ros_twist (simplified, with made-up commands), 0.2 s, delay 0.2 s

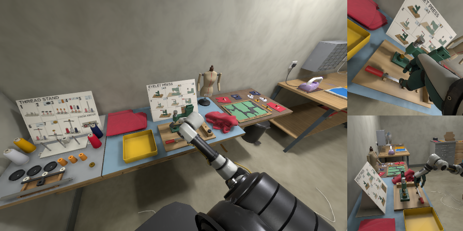R 450 -392 115, 4 -1 -100, 93 -36 4, 9, tips 15 30 124, 15 64 125, 6 43 74, -10 41 66, -22 39 60. Base. Head -35 39. Camera 73 -54 676, 62 -44 -65, -57 -82 1

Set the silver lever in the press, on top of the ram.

twist: {linear: {x: -0.001, y: 0.001, z: -0.012}, angular: {x: 0.00, y: 0.00, z: 0.00}}
gripper: {position: 0.009}
thumb: {thumb_x: 0.000, thumb_y: 0.000, thumb_z: 0.000}
index: {index_x: 0.000, index_y: 0.000, index_z: 0.000}
middle: {middle_x: 0.000, middle_y: 0.000, middle_z: 0.000}
ring: {ring_x: 0.000, ring_y: 0.000, ring_z: 0.000}
little: {little_x: 0.000, little_y: 0.000, little_z: 0.000}
cmd_vel: {linear: {x: 0.000, y: 0.000}, angular: {z: 0.00}}
head: {pan: 0.00, tilt: 0.00}
